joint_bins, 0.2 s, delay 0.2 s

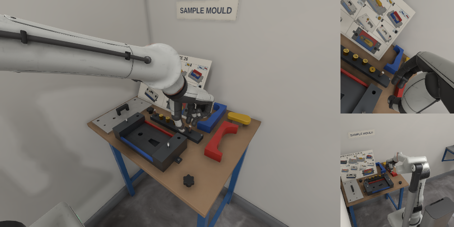R joints 8 -5 118 -1 36 -22, 591 -36 147, -1 -1 -100, 100 0 -1, 30, tips 22 42 175, 33 93 177, 9 94 177, -14 57 92, -30 56 83. Torso joints 386. Base. Camera 226 -292 525, 60 54 -59, 64 -77 -6

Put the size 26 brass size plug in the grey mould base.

114 140 120 111 123 157 72 128 128 128 128 128 128 128 128 128 128 128 128 128 128 128 128 128 128 128
